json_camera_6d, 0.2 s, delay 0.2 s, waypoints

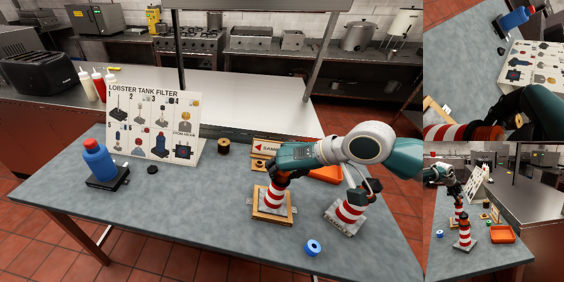R 202 95 527, 7 49 87, -98 -14 16, 28, tips 16 25 124, 24 68 125, 6 68 125, -11 43 56, -22 42 51. Base. Camera 1397, 0 -77 -64
{"arm": {"position": [0.202, 0.095, 0.527], "rotation": [-0.203, 0.860, -0.467, -0.977, -0.145, 0.159], "gripper": 0.028, "thumb": [0.016, 0.025, 0.124], "index": [0.024, 0.068, 0.125], "middle": [0.006, 0.068, 0.125], "ring": [-0.011, 0.043, 0.056], "little": [-0.022, 0.042, 0.051]}, "base": [0.000, 0.000, 0.000]}

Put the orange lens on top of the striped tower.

{"arm": {"position": [0.201, 0.081, 0.515], "rotation": [-0.199, 0.862, -0.467, -0.978, -0.141, 0.155], "gripper": 0.039, "thumb": [0.015, 0.018, 0.124], "index": [0.024, 0.075, 0.125], "middle": [0.006, 0.075, 0.126], "ring": [-0.011, 0.042, 0.057], "little": [-0.021, 0.041, 0.052]}, "base": [0.000, 0.000, 0.000]}
